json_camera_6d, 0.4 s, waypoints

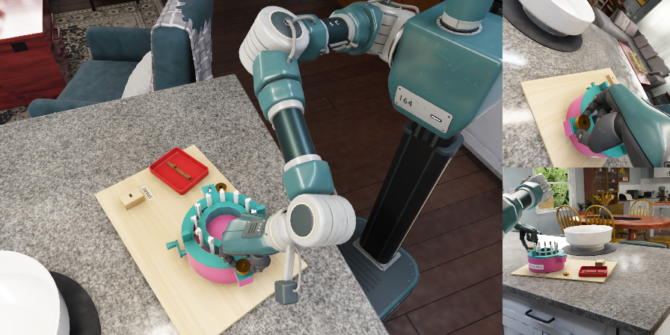R -13 175 663, -2 62 79, -95 -26 18, 10, tips 14 30 124, 15 66 125, 7 44 65, -9 41 57, -21 40 52. Base. Camera 721, -1 -66 -75
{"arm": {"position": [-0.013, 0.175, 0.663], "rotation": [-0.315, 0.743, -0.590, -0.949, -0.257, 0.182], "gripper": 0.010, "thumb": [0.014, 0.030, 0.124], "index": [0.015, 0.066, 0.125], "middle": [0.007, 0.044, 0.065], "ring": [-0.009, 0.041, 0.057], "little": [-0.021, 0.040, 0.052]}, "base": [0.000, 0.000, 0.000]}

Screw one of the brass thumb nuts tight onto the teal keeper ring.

{"arm": {"position": [-0.013, 0.175, 0.662], "rotation": [-0.440, 0.704, -0.557, -0.898, -0.353, 0.263], "gripper": 0.000, "thumb": [0.017, 0.037, 0.123], "index": [0.016, 0.057, 0.123], "middle": [0.007, 0.044, 0.063], "ring": [-0.011, 0.043, 0.056], "little": [-0.021, 0.041, 0.052]}, "base": [0.000, 0.000, -0.001]}
